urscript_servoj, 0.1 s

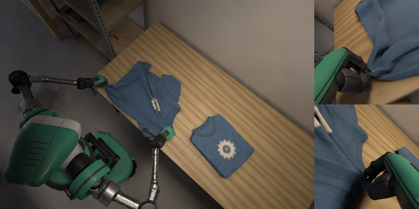R joints 75 79 -75 121 49 -55 53, 523 -294 846, 7 0 -100, 100 1 7, 0, tips 16 44 122, 20 59 125, 4 58 125, -12 52 121, -28 55 109. L joints 99 83 -106 130 43 -54 65, 471 272 815, 2 -1 -100, -100 -2 -2, 0, tips 15 -48 121, 19 -60 125, 4 -55 124, -13 -53 121, -28 -55 109. Torso joints 189. Base. Camera 329 -389 2077, 23 21 -95, 68 -73 0
servoj([1.3166, 1.3872, -1.3025, 2.1125, 0.8595, -0.9586, 0.9224]) # right
rq_move(255) # right
set_thumb([0.016, 0.044, 0.122]) # right
set_index([0.020, 0.059, 0.125]) # right
set_middle([0.004, 0.058, 0.125]) # right
set_ring([-0.012, 0.052, 0.121]) # right
set_little([-0.028, 0.055, 0.109]) # right
servoj([1.7350, 1.4421, -1.8544, 2.2647, 0.7570, -0.9488, 1.1325]) # left
rq_move(255) # left
set_thumb([0.015, -0.048, 0.121]) # left
set_index([0.019, -0.060, 0.125]) # left
set_middle([0.004, -0.055, 0.124]) # left
set_ring([-0.013, -0.053, 0.121]) # left
set_little([-0.028, -0.055, 0.109]) # left
set_torso([0.189])
set_base([0.000, 0.000, 0.0000])

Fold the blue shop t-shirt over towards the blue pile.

servoj([1.3256, 1.3973, -1.2924, 2.1247, 0.8775, -0.9711, 0.9142]) # right
rq_move(253) # right
set_thumb([0.021, 0.079, 0.098]) # right
set_index([0.020, 0.034, 0.114]) # right
set_middle([0.005, 0.046, 0.119]) # right
servoj([1.7487, 1.4463, -1.8382, 2.2707, 0.7910, -0.9707, 1.1115]) # left
set_thumb([0.021, -0.080, 0.100]) # left
set_index([0.020, -0.035, 0.114]) # left
set_middle([0.005, -0.045, 0.119]) # left
